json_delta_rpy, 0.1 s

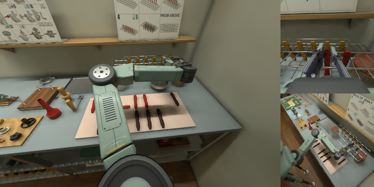R 830 -252 208, 98 4 -17, 4 -100 -2, 19. Base. Head -6 43. Camera 238 -9 476, 73 -8 -68, -11 -99 0

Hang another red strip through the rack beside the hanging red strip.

{"arm": {"grip": 0.31}}
